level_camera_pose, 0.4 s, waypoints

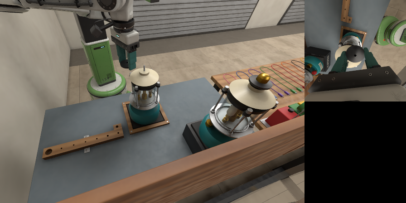R -84 306 470, -1 100 0, -69 0 72, 51. Base. Camera 637, 3 75 67, 100 -4 0
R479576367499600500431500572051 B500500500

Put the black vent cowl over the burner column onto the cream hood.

R494569369500600500431500572046
